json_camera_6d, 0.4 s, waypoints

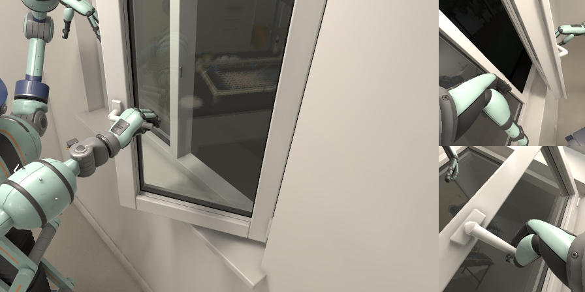R -196 -57 999, 42 5 91, 43 -89 -15, 3, tips 15 38 124, 21 57 125, 4 56 125, -13 59 122. L -426 -343 1151, -8 79 60, -100 -9 -2, 96, tips 15 12 123, 21 -106 124, 4 -106 125, -13 -107 122. Camera 2034, 8 -79 -60
{"right": {"position": [-0.196, -0.057, 0.999], "rotation": [-0.799, -0.452, 0.398, 0.431, -0.890, -0.146], "gripper": 0.003, "thumb": [0.015, 0.038, 0.124], "index": [0.021, 0.057, 0.125], "middle": [0.004, 0.056, 0.125], "ring": [-0.013, 0.059, 0.122]}, "left": {"position": [-0.426, -0.343, 1.151], "rotation": [-0.039, 0.603, -0.797, -0.996, -0.089, -0.019], "gripper": 0.096, "thumb": [0.015, 0.012, 0.123], "index": [0.021, -0.106, 0.124], "middle": [0.004, -0.106, 0.125], "ring": [-0.013, -0.107, 0.122]}}

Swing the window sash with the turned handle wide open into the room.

{"right": {"position": [-0.205, -0.011, 0.930], "rotation": [-0.899, -0.310, 0.311, 0.244, -0.941, -0.233], "gripper": 0.000, "thumb": [0.016, 0.048, 0.121], "index": [0.022, 0.056, 0.125], "middle": [0.004, 0.056, 0.124], "ring": [-0.013, 0.057, 0.121]}, "left": {"position": [-0.429, -0.344, 1.151], "rotation": [-0.039, 0.603, -0.797, -0.996, -0.087, -0.017], "gripper": 0.096, "thumb": [0.015, 0.012, 0.123], "index": [0.021, -0.106, 0.124], "middle": [0.004, -0.106, 0.125], "ring": [-0.013, -0.107, 0.122]}}
